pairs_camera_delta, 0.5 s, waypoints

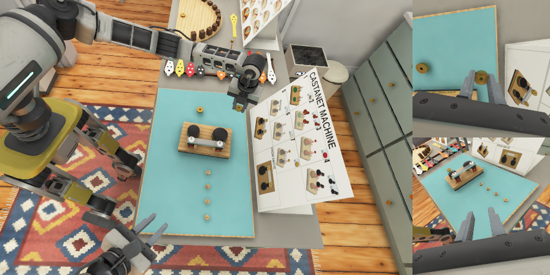R -125 219 547, 44 -29 85, 80 56 -23, 29. L 127 -116 831, -8 47 88, 93 36 -11, 25. Base. Camera 745, 8 -47 -88

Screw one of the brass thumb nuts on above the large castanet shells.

R: position x=+0 y=+0 z=+0 | L: position x=-64 y=+74 z=-93 rotation rx=+1.1 ry=-6.3 rz=-11.5 grip=-8 | base forward=+0 left=+0 turn_left=+0.0
